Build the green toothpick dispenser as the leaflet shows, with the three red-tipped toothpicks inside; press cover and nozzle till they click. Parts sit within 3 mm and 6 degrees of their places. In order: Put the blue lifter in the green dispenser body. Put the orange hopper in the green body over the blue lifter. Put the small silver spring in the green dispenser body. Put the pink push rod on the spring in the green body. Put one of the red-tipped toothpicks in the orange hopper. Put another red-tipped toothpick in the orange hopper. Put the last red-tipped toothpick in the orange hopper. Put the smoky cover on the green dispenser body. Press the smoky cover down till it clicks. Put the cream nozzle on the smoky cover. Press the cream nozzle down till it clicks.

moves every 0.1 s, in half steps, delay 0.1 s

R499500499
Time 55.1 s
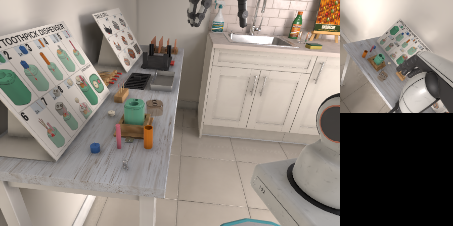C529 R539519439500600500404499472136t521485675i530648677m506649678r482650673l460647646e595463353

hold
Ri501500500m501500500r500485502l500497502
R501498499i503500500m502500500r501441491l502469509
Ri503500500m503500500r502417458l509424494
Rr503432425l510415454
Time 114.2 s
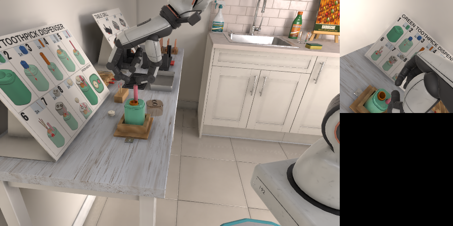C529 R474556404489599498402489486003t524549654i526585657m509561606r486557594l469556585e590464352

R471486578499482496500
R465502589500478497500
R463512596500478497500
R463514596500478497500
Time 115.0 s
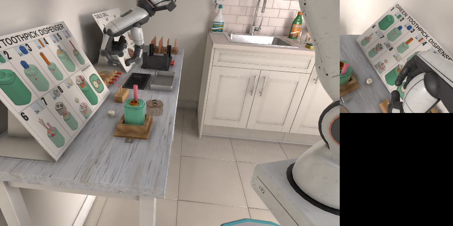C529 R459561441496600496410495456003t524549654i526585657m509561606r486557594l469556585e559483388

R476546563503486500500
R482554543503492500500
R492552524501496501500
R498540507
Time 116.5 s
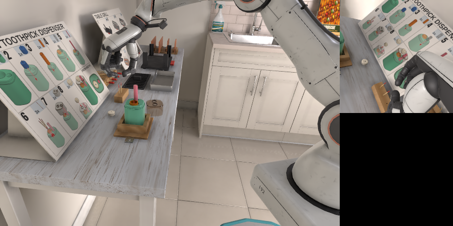C529 R455575452496600497414495449003t524549654i526585657m509561606r486557594l469556585e551496398

R503526492503498500500
R502534493
R502532496
R501528499
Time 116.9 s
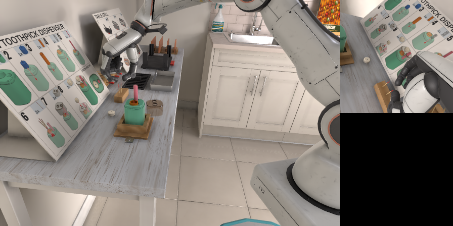C529 R455582451496600498414496448003t524549654i526585657m509561606r486557594l469556585e551497398

R501520499
R503510497
hold
hold
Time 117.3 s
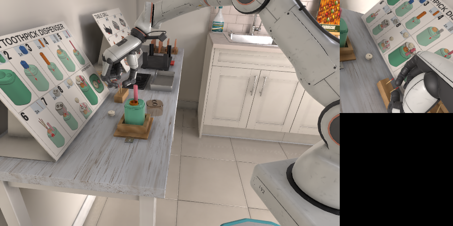C529 R455585451496600498414496448003t524549654i526585657m509561606r486557594l469556585e550497398

hold
R499498499t500503500i500497500
R497500497t500505500i500495500
Rt500505500
R501498499t500504500i501495500
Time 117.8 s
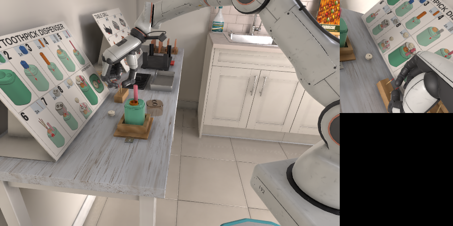C529 R455585450496600498414496448000t524552654i526582657m509561605r486557594l469556585e550497398

Rt500503500i501495500
Rt500503500i501495500
Rt500503500i501495500
Rt500499499i500499499
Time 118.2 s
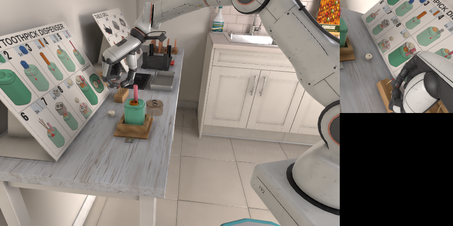C529 R455585451496600498414496448000t524556655i527576658m509561605r486557594l469556585e550497398

Rm500500499r500500499l501500499
Rm500500498l501500498
Rt500501500r500500498
Rm500500498
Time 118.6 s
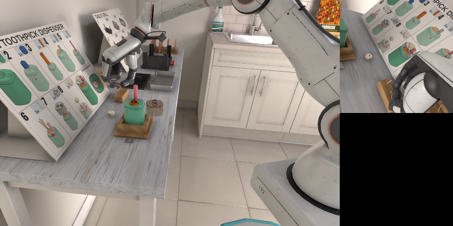C529 R455585451496600498414496448000t524554654i527576656m509561604r486557592l470556583e550497398

hold
hold
hold
hold
R501490499
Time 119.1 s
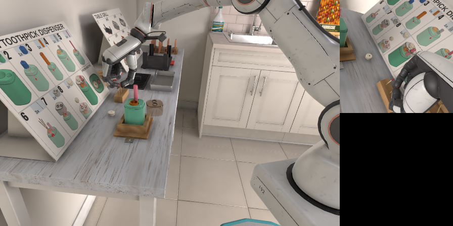C529 R455585450496600498414496448000t524555654i527576656m509562603r486557592l470556583e550497398

R501482499
R501476499
R501478499
R500478497
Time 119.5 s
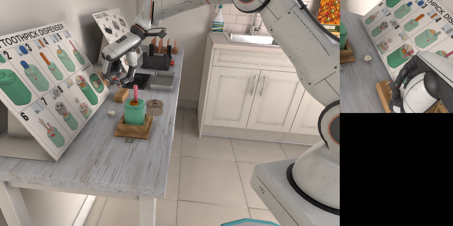C529 R455581451496600498414496448000t524555654i527576656m509562603r486557592l470556583e551496398

R500476497
R501464499
R507450499500502500500
R520432492500506500500
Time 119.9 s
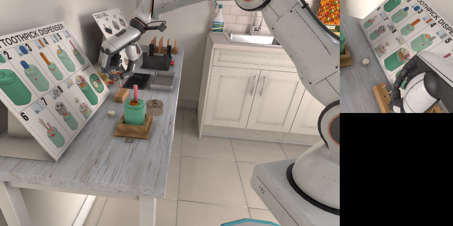C529 R455574450496600498414496449000t524555654i527576656m509562603r486557592l470556583e552494397

R531424480500510500500
R532426455500514500500
R527440426499518501500
R524450410497518503500
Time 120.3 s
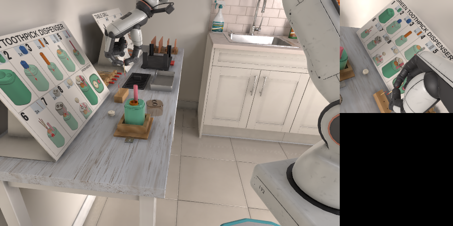C529 R461559441495600498409495458000t524555654i527576656m509562603r486557592l470556583e561481385

R524456405497518503500
R521462402497518503500
R521464402497518503500
R521466402497518503500
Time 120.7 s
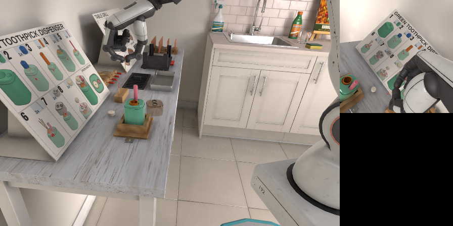C529 R466551421492600497404492472000t524555654i527576656m509562603r486557592l470556583e575468367

R524470405497518503500
R528482409498518504500
R531498421498518504500
R529526446499512501500
